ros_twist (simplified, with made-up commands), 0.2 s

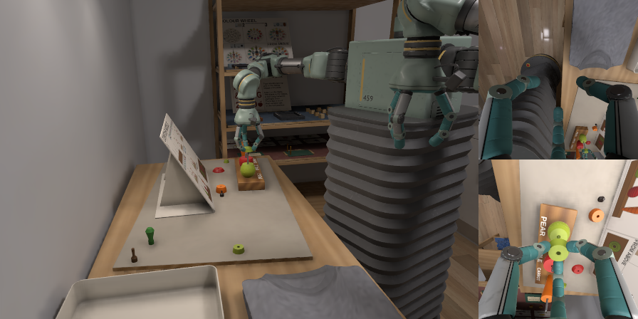R 316 -401 966, 0 0 -100, 68 -73 0, 29, tips 0 -22 146, 20 12 146, -19 11 146. L 347 261 1141, 0 0 -100, 98 17 0, 66, tips 0 41 146, 36 -21 146, -35 -20 146. Base. Camera 948 644 1306, -47 -83 -30, -87 50 -3

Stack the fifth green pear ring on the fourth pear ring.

right_twist: {linear: {x: 0.002, y: -0.002, z: -0.032}, angular: {x: 0.00, y: 0.00, z: 0.00}}
right_gripper: {position: 0.013}
right_thumb: {thumb_x: 0.000, thumb_y: 0.000, thumb_z: 0.000}
right_index: {index_x: 0.000, index_y: 0.000, index_z: 0.000}
right_middle: {middle_x: 0.000, middle_y: 0.000, middle_z: 0.000}
left_twist: {linear: {x: 0.001, y: 0.002, z: -0.001}, angular: {x: 0.00, y: 0.00, z: 0.00}}
left_gripper: {position: 0.066}
left_thumb: {thumb_x: 0.000, thumb_y: 0.000, thumb_z: 0.000}
left_index: {index_x: 0.000, index_y: 0.000, index_z: 0.000}
left_middle: {middle_x: 0.000, middle_y: 0.000, middle_z: 0.000}
cmd_vel: {linear: {x: 0.000, y: 0.000}, angular: {z: 0.00}}
